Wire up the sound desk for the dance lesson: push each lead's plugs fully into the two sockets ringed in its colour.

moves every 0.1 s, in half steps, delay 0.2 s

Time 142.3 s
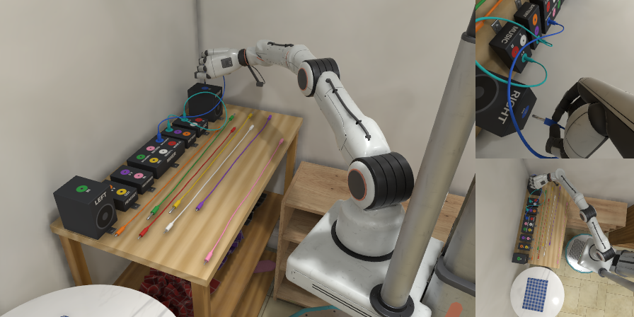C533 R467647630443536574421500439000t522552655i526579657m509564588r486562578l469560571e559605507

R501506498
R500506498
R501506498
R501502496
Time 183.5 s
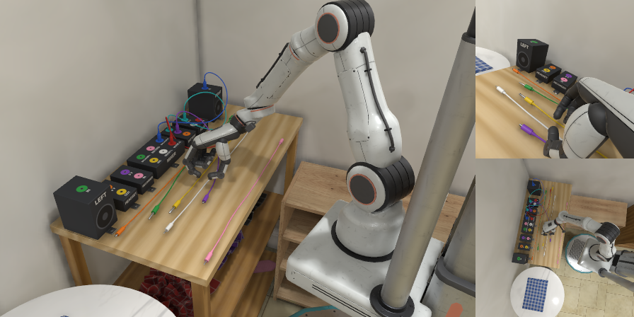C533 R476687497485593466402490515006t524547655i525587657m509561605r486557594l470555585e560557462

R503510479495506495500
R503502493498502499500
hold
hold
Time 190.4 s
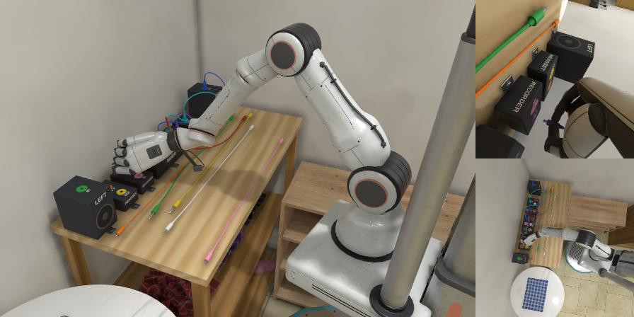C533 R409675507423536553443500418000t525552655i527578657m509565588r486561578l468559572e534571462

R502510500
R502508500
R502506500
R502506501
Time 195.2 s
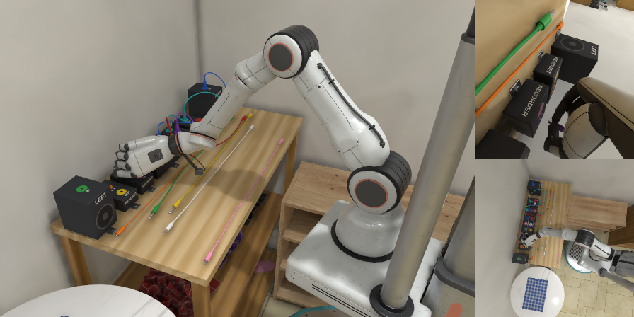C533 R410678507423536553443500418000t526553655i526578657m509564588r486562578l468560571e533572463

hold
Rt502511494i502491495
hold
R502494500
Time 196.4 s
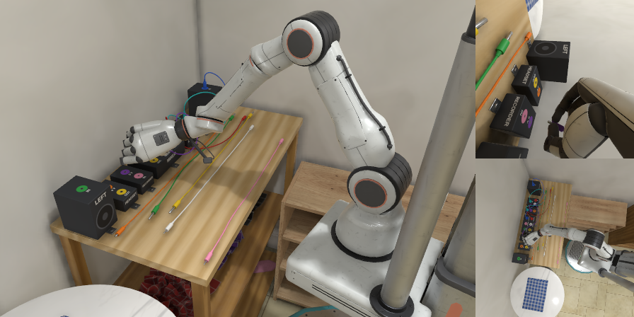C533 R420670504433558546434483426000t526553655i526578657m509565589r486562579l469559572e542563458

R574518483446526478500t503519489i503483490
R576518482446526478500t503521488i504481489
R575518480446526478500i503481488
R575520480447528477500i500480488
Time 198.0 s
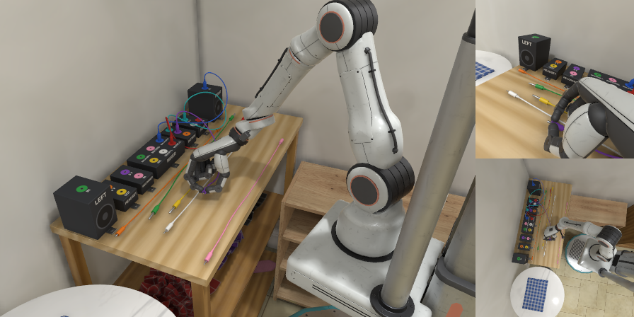C533 R477691485488591460403498524000t526553655i528578658m509565589r486562579l469559572e560555458

Rt503511493i502491495m500500499
Rt502510494i501492496r500500499l501500500
Rm500500501
R502502500r499499500l501499501
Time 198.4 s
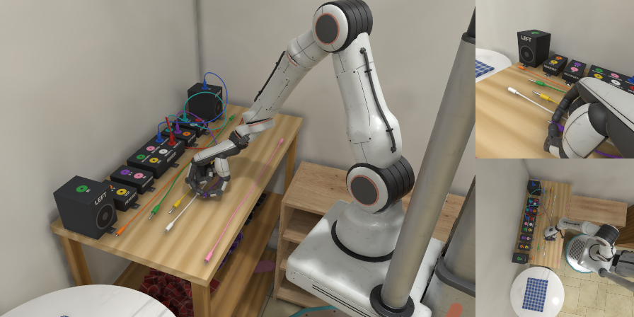C533 R477694485489591459403499524000t526552655i526577657m509565588r486562578l468560571e558557460

R502506500
R502508500
R502508500
R502508500
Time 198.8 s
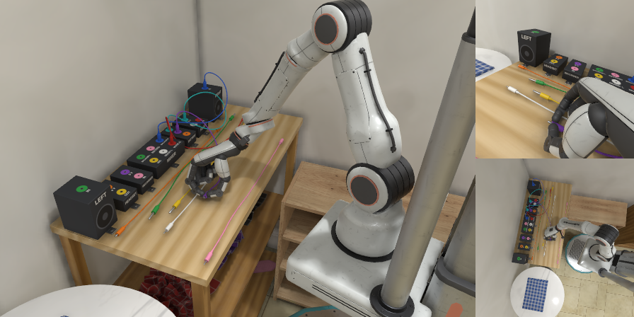C533 R478695485489591459403499524000t526552655i526577657m509564588r485561579l468559571e557557460

R502508500
hold
hold
R500500500t502512494i502491495
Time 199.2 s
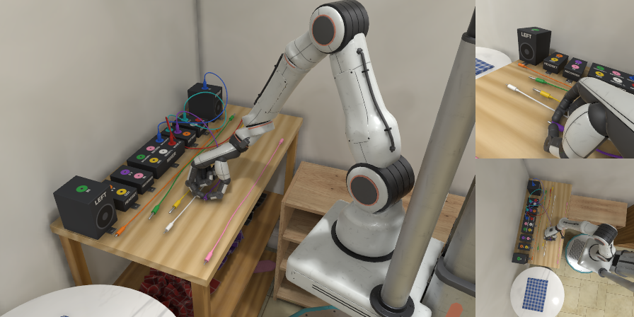C533 R478697485489591459403499524000t526552655i526578657m509564588r485561579l468559571e557558461

Rt502511494i502492496
Rt501508496i501494497
Rt500503499i500498499
R501500498t500499500i499500500l500500501
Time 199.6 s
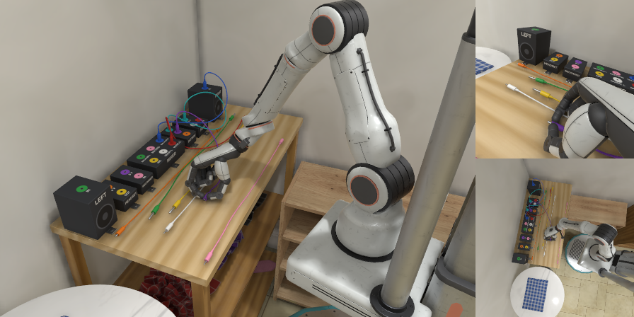C533 R477697485489591459403499524000t526552655i527578657m509565588r485561579l468559571e556558461

Rt500498500i500501500l500500501
Rt500498500i500502500l501500500
Rt500497500i500503500l501500500
Rt500495500i499508500m500499503r500499502l501499501
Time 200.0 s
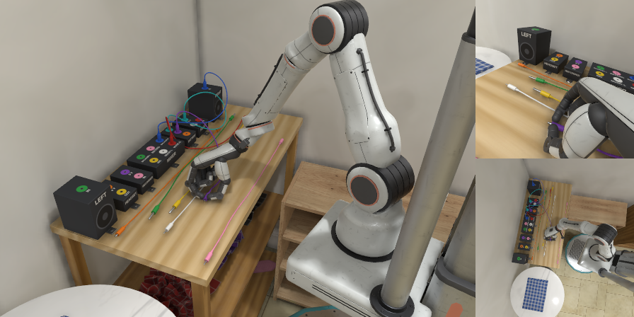C533 R477697485489591459403499524000t526551655i526579657m509565588r485561579l468559572e556558461

Rt499494499i499508499m500498509l500500504
Rt499497499m500497510r501497509l501498505
Rt499500500m499498510r500498506l502497508
Rm499500508r500498509l501499504
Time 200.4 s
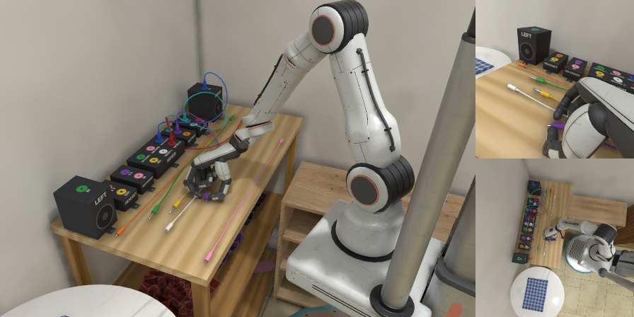C533 R477697485489591459403499524008t525545654i525587657m509563594r485560581l468559574e556558461

Rm499501505r500499507l501500502
Ri500499500m500500503r500499506l500500502
Rm500500502
Rl500500502
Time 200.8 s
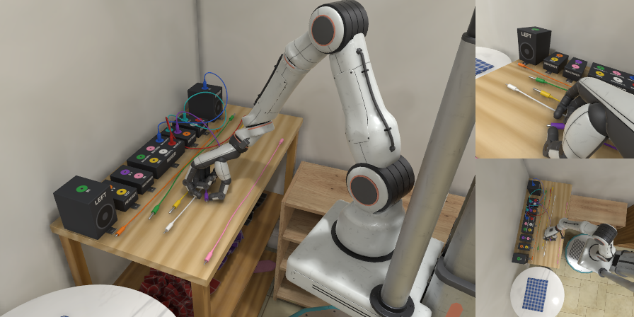C533 R477697485489591459403499524008t525546655i525589657m509562604r486557592l469557580e556558461

Rl501500502
R501498504500494502500l501500502
R500498508500488502500
R501500512500484500500l501499502
R502502510500484500500
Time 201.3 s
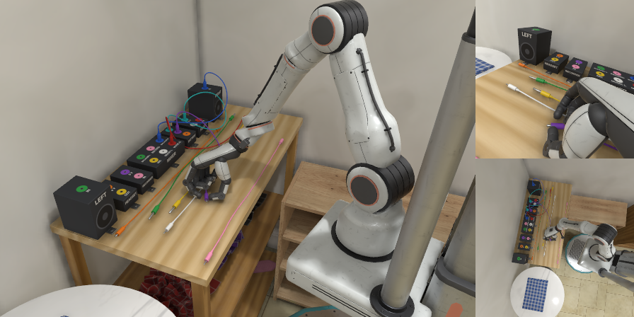C533 R477697485489591459403498522007t525546655i525588657m509561605r486557594l469556583e556558462

R501504506
R502506501
hold
hold
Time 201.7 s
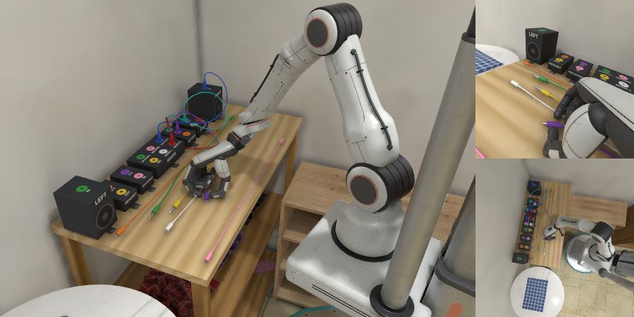C533 R478697487493591458401498513007t525546655i525588657m509561605r486557594l470555585e555561465

Rt499499500
hold
Rt498499501
Rt498499501
Rt498502501i500497500
Rt499504500i500495500
R500500498
R500500498t499504500i500495500
Ri501495500
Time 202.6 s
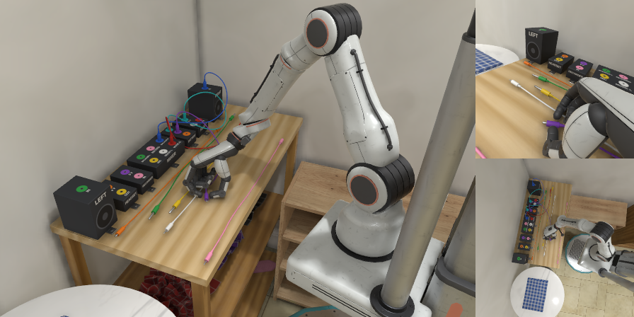C533 R478698487493591458401498513005t525547654i525586657m509561605r486557594l470555585e555561465

Ri501495500
Rt500503501i501495500
Rt500501499i500497498
Rt501509495i502490494m500500497r500501497l500501497
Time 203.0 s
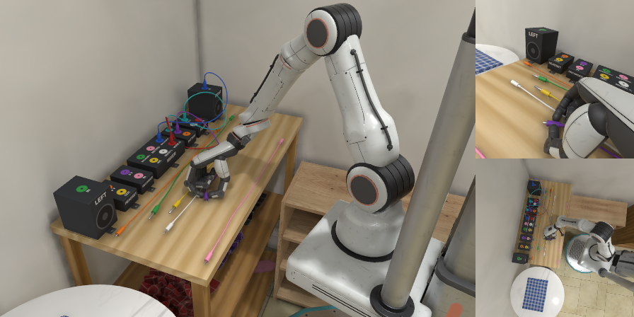C533 R478698487493591458401498513000t525551654i526581657m509561605r486557594l470555585e555561465

Rt502517491i503484490m500500495r500500496l501500496
Rt502517491r500500496l501501496
Rt501514494i502488494m500500495r500500496l501501496
Rt500509496i501492496m500500496r500500496
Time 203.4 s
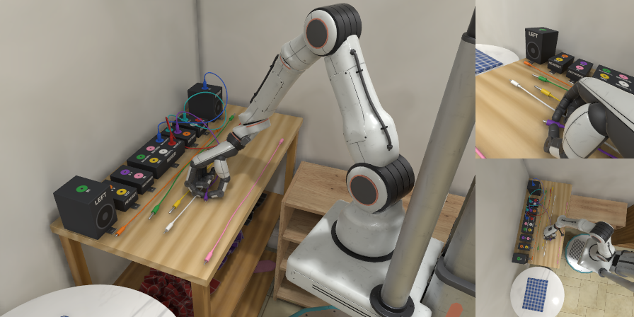C533 R477698487493591458401498513000t525552654i527578655m509561602r486557591l470556582e554561465

R502496500t500508497i501493497m500500496r500501496l501501497
R498474500502498501500t501510495i502491495m500500496r500501496l500501497
R492452502505496505500t501508496i502492496m500500496r500501496l500501497
R479444505515488511500t501510496m500500496r500501496l500501497
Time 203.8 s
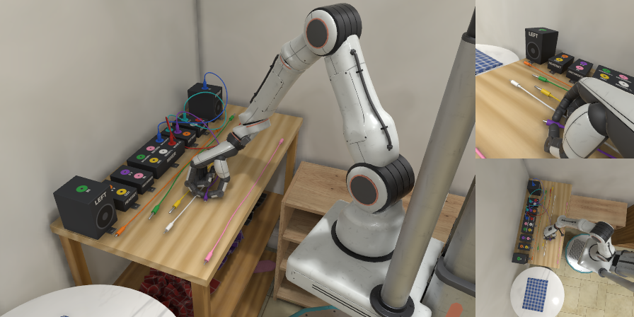C533 R478697487493591458401498513000t525552654i526578656m509562596r486557586l470557577e555560464

R463450509527480518500t501508496m500501496r500501496l500501497
R449458512537476526500
R444464513542472529500t501510495i501490495m500502498r499502498l500501498
R440468514544472531500t501513494i501489494m500502498
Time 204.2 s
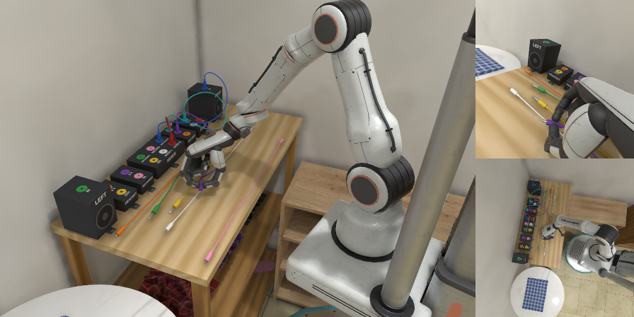C533 R472687489489594468401489504000t525552654i527578656m509562592r486558582l469559574e558557460

R438470515546472530500t501515493i502487493m500501499r499502499
R436470515546472530500t502517492i503485492r500502499
R434472517546474528500t502518490i503483490
R432474518548476528500t502519489i504482489
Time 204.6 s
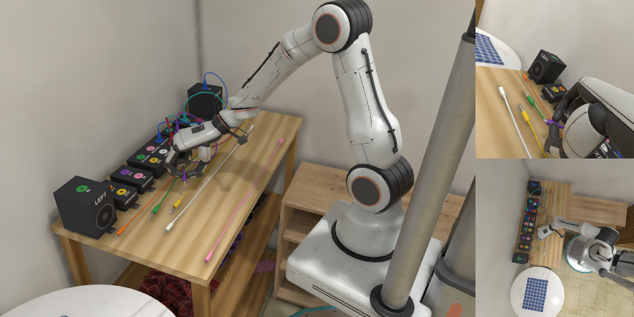C533 R458680494472596496407472476000t525553654i526578656m509564589r486560580l469560572e557556456

R428476517550476527500
R426476517551478527500
R426480517551480525500
R425482520553480523500
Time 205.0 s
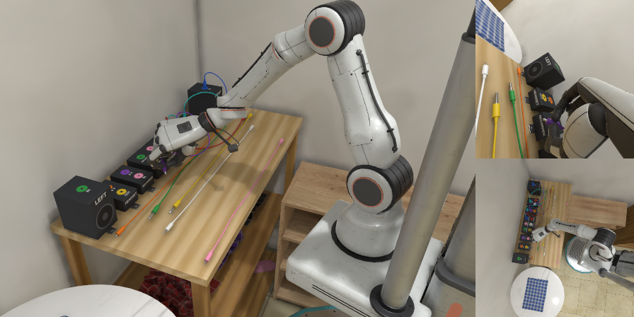C533 R442674499452585522421468448000t525553654i526578656m509564589r486561579l469560572e553557456

R426484519551482523500
R432486518548484522500
R440488514543488519500
R449492512537490516500
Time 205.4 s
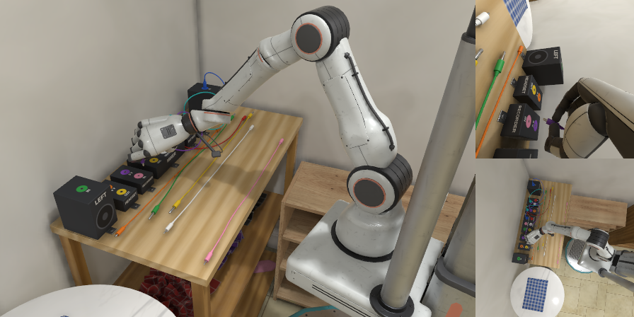C533 R424669504435563542435480427000t525553654i526578656m509564589r486561579l469560572e546561458

R459500510532492513500
R471510507523494511500
R482520504516498507500
R495514503
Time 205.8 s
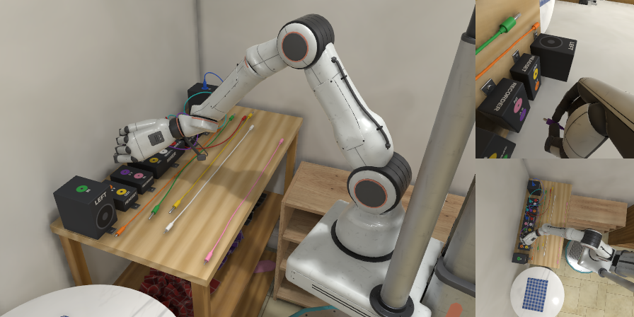C533 R412667507425542551442496418000t525553654i526578656m509564589r486561579l469560572e539566460

R500502500502500501500t503517491i503484491
Rt503515492i503486492m500500499
Rt502511494i501490494m500501498r499501498l500500499
Rt501508496i498492496r499501499
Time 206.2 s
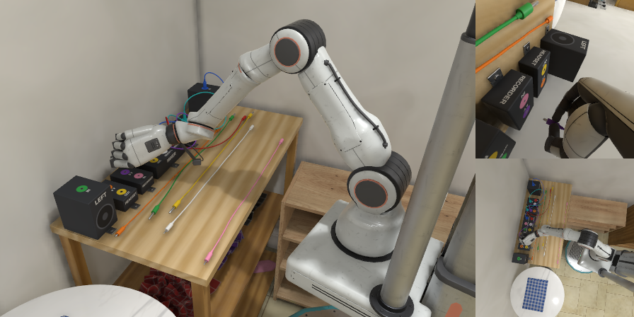C533 R409669508423536553443500418000t525553654i527578656m509564589r486561579l469560572e536568461

Ri500493496m501500500
Rm500499501l501500501
hold
hold
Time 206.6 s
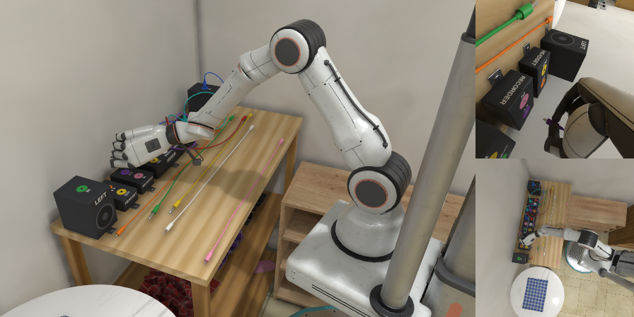C533 R409669508423536553443500418000t525553654i526578656m509565587r485562578l468560571e536568461

hold
R504512499
R504526499
R506534499t502509495i502492496r500499500
R504528501t501508496i501493497
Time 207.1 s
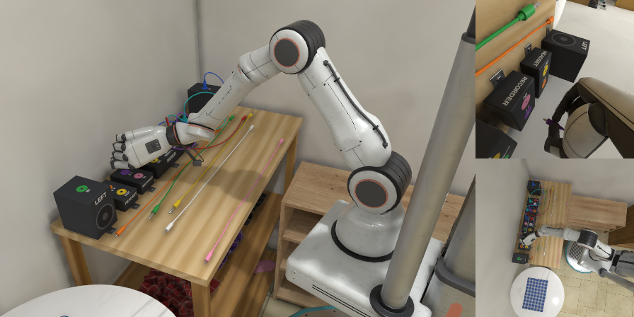C533 R409671507423536553443500418000t525553654i526578656m509564588r485562579l468560572e535569461

R504522501
R502514500
R504510499
R504508499
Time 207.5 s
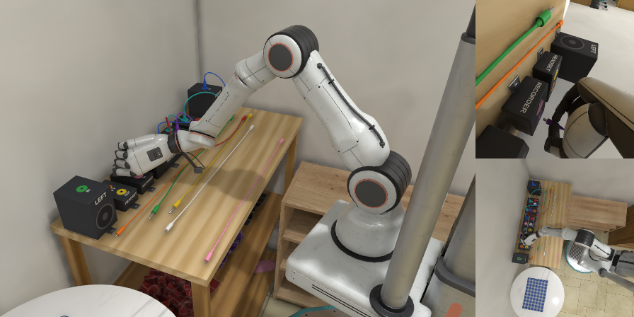C533 R409677508423536553443500418000t525553654i526578657m509564588r485561579l469560572e533572463

R502508500
R502506500
R505506497
R507506496t502509495i502492496m500500501
